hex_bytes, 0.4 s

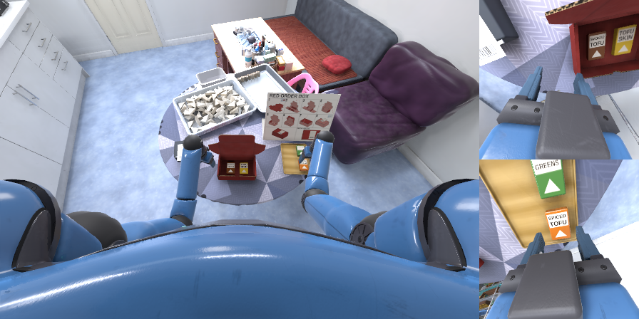R 391 824 430, 1 100 2, 100 -1 -2, 64. L -173 758 386, 6 99 13, 93 -1 -37, 64. Base. Head 0 62. Camera 897, 0 88 47, 100 0 0

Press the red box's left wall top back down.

8008008008008008005088CD9408DA9437195E1EB3800800800800800
